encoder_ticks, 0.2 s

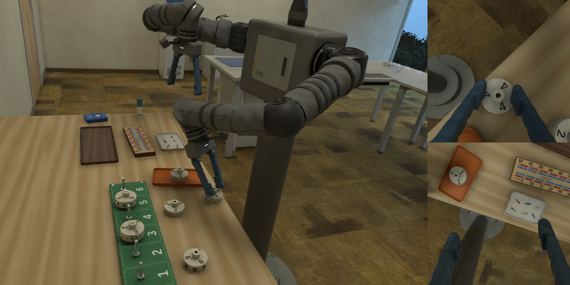R joints 95 50 -77 135 -119 124 -148, 347 -176 280, 0 0 -100, 20 -98 0, 124. L joints 78 17 -104 99 -144 130 148, 404 122 44, -16 47 -87, 94 33 0, 41. Camera 996 793 637, -58 -69 -44, -79 60 11
3127,2612,1177,3581,696,3459,363,124,2939,2242,861,3178,408,3532,3727,41

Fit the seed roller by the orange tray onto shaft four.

3127,2612,1177,3581,696,3459,363,124,2940,2242,861,3177,409,3533,3727,1
